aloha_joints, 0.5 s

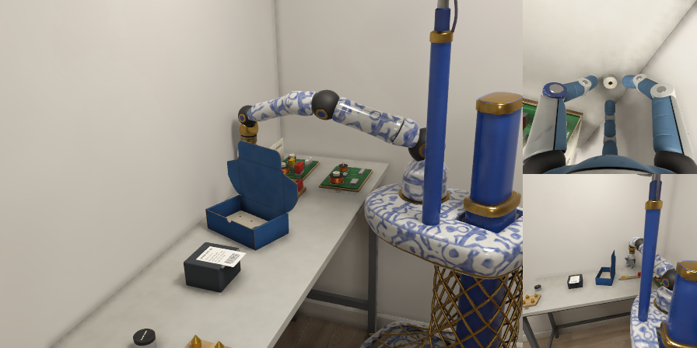R joints -35 63 -31 52 29 67 -11, 658 232 891, 7 0 -100, 94 34 7, 42, tips 0 -28 147, 25 15 147, -26 15 146. Torso joints 529. Base. Camera -850 1481 1691, 70 -61 -37, -67 -74 -6
[-0.604, 1.099, -0.544, 0.903, 0.498, 1.177, -0.183, 0.30, 0.000, -0.028, 0.147, 0.025, 0.015, 0.147, -0.026, 0.015, 0.146, 0.529, 0.000, 0.000, 0.000]

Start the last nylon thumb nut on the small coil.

[-0.605, 1.154, -0.568, 0.885, 0.544, 1.149, -0.198, 0.26, 0.000, -0.027, 0.147, 0.023, 0.014, 0.147, -0.023, 0.014, 0.146, 0.529, 0.000, 0.000, 0.000]
